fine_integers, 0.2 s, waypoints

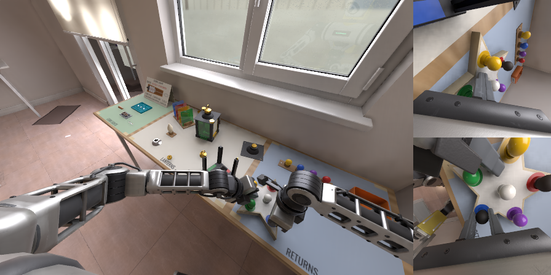R 316 -168 50, 1 0 -100, 90 -43 1, 26. L 390 -111 39, 28 -67 -69, 21 -66 73, 0. Base. Camera 119 18 555, 72 15 -68, 21 -98 0
31646,-16760,4967,26533,16700,78,2649,39027,-11096,3915,23062,3939,2306,0,0,0,0

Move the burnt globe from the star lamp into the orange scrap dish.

31630,-16836,5002,26561,16740,52,100,39036,-10991,2424,23356,4026,2269,0,4,-7,1
